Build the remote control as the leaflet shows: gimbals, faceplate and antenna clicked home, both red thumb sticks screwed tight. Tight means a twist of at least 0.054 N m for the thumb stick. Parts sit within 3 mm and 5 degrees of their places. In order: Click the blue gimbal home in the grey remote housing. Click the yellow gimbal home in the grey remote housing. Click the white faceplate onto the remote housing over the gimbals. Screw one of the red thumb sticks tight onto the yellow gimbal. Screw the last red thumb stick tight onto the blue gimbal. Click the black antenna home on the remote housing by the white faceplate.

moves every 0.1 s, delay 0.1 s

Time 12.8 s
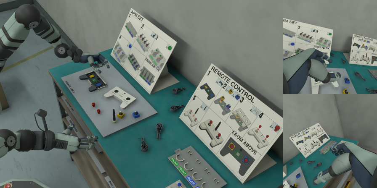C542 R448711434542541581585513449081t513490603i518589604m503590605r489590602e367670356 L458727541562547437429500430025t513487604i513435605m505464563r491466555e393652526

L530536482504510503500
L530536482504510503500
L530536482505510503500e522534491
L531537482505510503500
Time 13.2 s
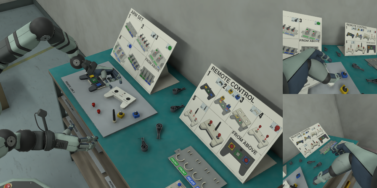C542 R448711435542541581585513449081t513490603i518589604m503590605r489590602e367670356 L471743534550554432419501441026t513488604i513434605m505463563r491466556e403666525

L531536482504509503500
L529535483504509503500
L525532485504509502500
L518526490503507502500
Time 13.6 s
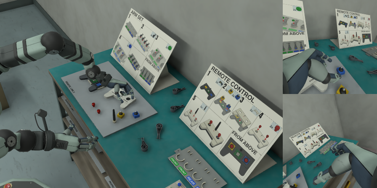C542 R448711434542541581585513449081t513490603i518589604m503590605r489590602e367670356 L484758526537560429411500454026t513488604i513434605m505463563r491466556e409680524

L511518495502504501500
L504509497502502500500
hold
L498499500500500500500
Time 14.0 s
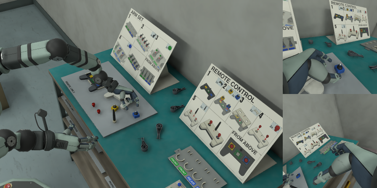C542 R448711434542541581585513449081t513490603i518589604m503590605r489590602e367670356 L487763524534562429410500457026t513488604i513434605m505463563r491466556e410685525

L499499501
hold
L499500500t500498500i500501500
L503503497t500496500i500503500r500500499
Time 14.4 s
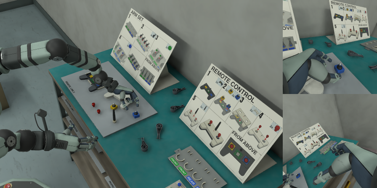C542 R448711434542541581585513449081t513490603i518589604m503590605r489590602e367670356 L487763524534561429410500457026t513487604i513434605m505463563r491466556e411686525

L508507493t501483498i501515498m500500498r500500498
L509511490t500499500i500501500m500501500r501500500
L507514490
L505511492m500500501r500500501
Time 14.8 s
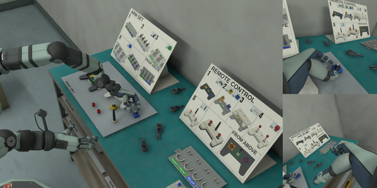C542 R448711434542541581585513449081t513490603i518589604m503590605r489590602e367670356 L491768520534561429410500457017t513481604i513439605m505464562r492466555e411690524

L502508494
L501503497
L499501499
hold
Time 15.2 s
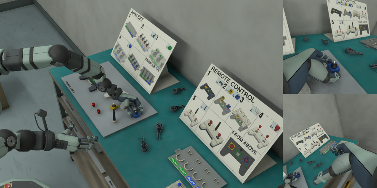C542 R448711434542541581585513449081t513490603i518589604m503590605r489590602e367670356 L492770519534561429410500457023t513485604i513436605m505463563r492466556e412692524

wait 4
L498498501
hold
hold
hold
Lt500497500i500502500
Lt500495500i500504500
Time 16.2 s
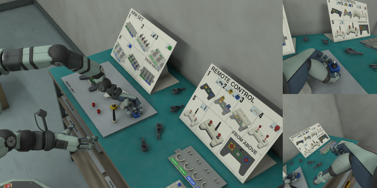C542 R448711434542541581585513449081t513490603i518589604m503590605r489590602e367670356 L492770519534561429410500457022t513485604i513437605m505463563r492466556e412692524

hold
Lt500496500i500503500
Lt500497500i500503500
Lt500497500i500503500
Lt500497500i500503500
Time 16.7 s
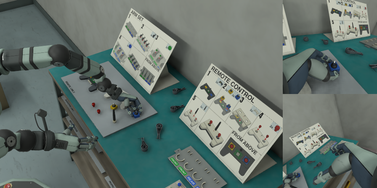C542 R448711434542541581585513449081t513490603i518589604m503590605r489590602e367670356 L492770519534561429410500457014t513479604i513441605m505463563r492466556e412692524

Lt500497500i500503500
hold
Lt501492498i501508498m500500498r500500498
Lt501487496i502513496m500500497
Lr500500497
L499497500t501487496i501513496m500500497
L499491500i501513497m500500497r500500498
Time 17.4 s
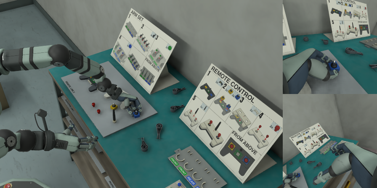C542 R448711434542541581585513449081t513490603i518589604m503590605r489590602e367670356 L492770519534561429410500457011t513477604i514443605m505463560r492466553e412691524

L496485503r500500498
L491482510m500500497r500500498e497487499
L485481516500497500500
L480479521500493500500m500500497r500500498
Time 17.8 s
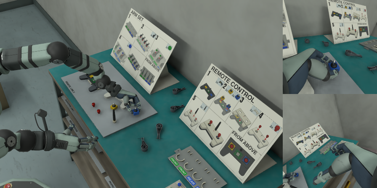C542 R448711434542541581585513449081t513490603i518589604m503590605r489590602e367670356 L489764521534562429410500457011t513477604i513443605m505463556r492466551e411685523

L477479523500487500500
L474482525500480500500
L473487525500474500500m500499498r500499498
L472493526500471500500e487474481
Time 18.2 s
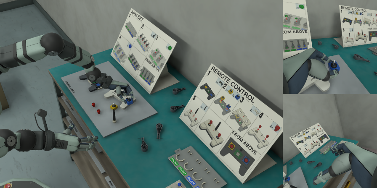C542 R448711435542541581585513449081t513490603i518589604m503590605r489590602e367670356 L480756532550561439422500437011t513477604i513443605m505463554r492466549e406672519

L471497526501470501500e488481481
L471499527501470501500e490485484
L472499527500469500500r500499499e494493486
L473499528500469500500e498501484
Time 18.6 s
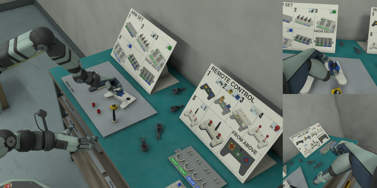C542 R448711434542541581585513449081t513490603i518589604m503590605r489590602e367670356 L469755543570562465456500410011t513477604i513443605m505462553r492465548e402665513

L474499528501469500500e501504490
L474499527501468500500e503505499
L473501527501468499500e504507499
L474503527501469499500
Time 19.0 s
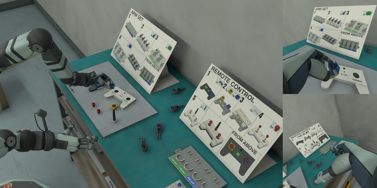C542 R448711434542541581585513449081t513490603i518589604m503590605r489590602e367670356 L458755556578562499499500400011t513477604i513443605m505462552r492464547e402666510

L475505527501469500500
L476509526500470500500
L477513525500474500500
L479517523500481500500
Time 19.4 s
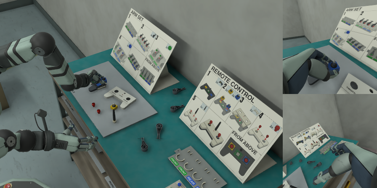C542 R448711434542541581585513449081t513490603i518589604m503590605r489590602e367670356 L448758568572562532541500409011t513477604i513443605m505462552r492464547e405672511

L484517518500489500500
L489515512500495500500
L494510506
L497505502
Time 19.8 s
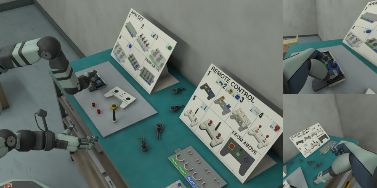C542 R448711434542541581585513449081t513490603i518589604m503590605r489590602e367670356 L442765574566562542554500416011t513477604i513443605m505462552r492464547e408677514

hold
hold
L500502499500499500500
L501505499501498500500
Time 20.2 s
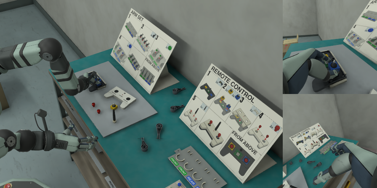C542 R448711434542541581585513449081t513490603i518589604m503590605r489590602e367670356 L442766575566562543554500416011t513477604i513443605m505462552r492464547e408678514

L500506499
L500506500
L499505500
L499503501
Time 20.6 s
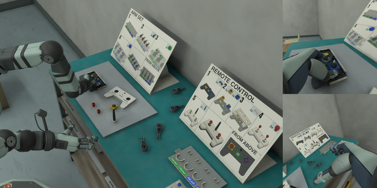C542 R448711434542541581585513449081t513490603i518589604m503590605r489590602e367670356 L442768574566561544555501417011t513477604i513443605m505462552r492464547e409681513

hold
hold
Lt500488497i502514496
hold
